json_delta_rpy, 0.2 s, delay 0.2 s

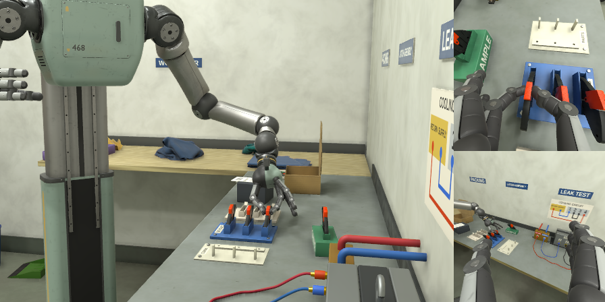R 457 -263 435, 42 91 -7, 90 -40 20, 126, tips 0 -75 145, 23 74 147, 0 74 147, -23 74 147. L 422 403 73, 54 -37 -75, -65 -76 -9, 2, tips 0 10 143, 23 -79 145, 0 -10 146, -23 -78 145. Base. Camera 1594 -495 477, -83 53 -15, 54 84 0

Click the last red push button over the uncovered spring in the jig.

{"right": {"position": {"x": -0.3, "y": -0.4, "z": 0.0}}, "left": {"position": {"x": -0.3, "y": -0.7, "z": 0.6}, "rotation": {"roll": -0.1, "pitch": 0.2, "yaw": 0.0}, "grip": 0.00}}
